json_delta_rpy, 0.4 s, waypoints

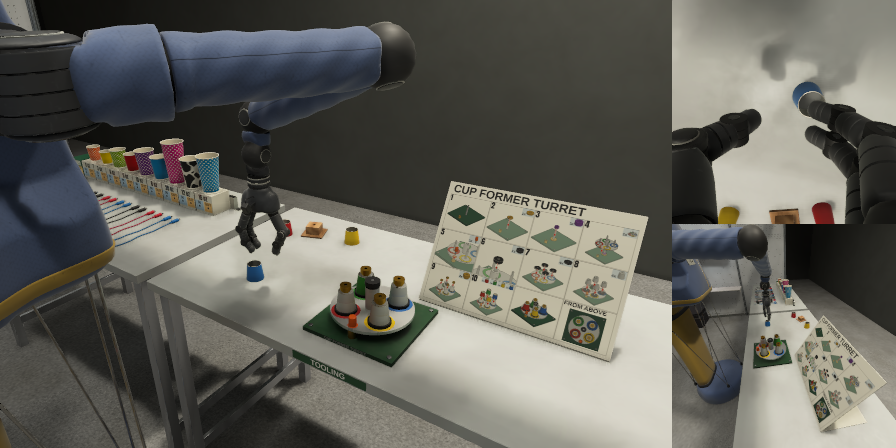R 627 -83 111, 0 -1 -100, -16 99 -1, 49, tips 0 -36 176, 15 35 178, -15 35 178. Base. Camera -248 -944 710, 75 53 -40, 57 -82 -2

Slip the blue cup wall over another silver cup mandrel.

{"arm": {"position": {"x": -5.4, "y": 36.9, "z": -20.6}, "rotation": {"roll": 0.3, "pitch": -0.1, "yaw": 0.0}, "thumb": {"thumb_x": 0.0, "thumb_y": -0.1, "thumb_z": 0.0}, "index": {"index_x": 0.0, "index_y": 0.1, "index_z": -0.1}, "middle": {"middle_x": 0.0, "middle_y": 0.1, "middle_z": -0.1}}}
